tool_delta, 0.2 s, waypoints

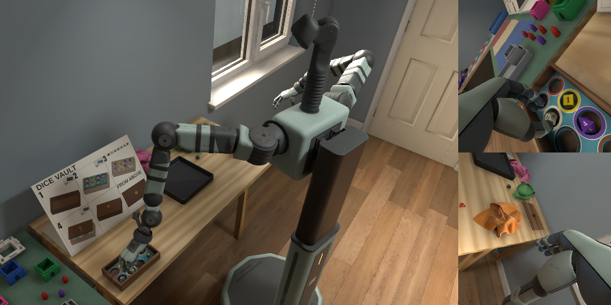R 361 982 1643, -2 100 -1, -100 -2 8, 81, tips 13 -10 103, 18 89 104, 3 90 105, -11 90 102. L -260 1144 785, -1 100 0, 62 1 78, 25, tips 13 -21 105, 20 -58 105, 6 -58 105, -8 -34 56. Base. Camera 1194, 5 62 79, 100 -8 0

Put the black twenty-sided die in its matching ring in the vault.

R500500500500500500500 L499500485500500500501t500500500i500500500m500500500r500500500 B500500500
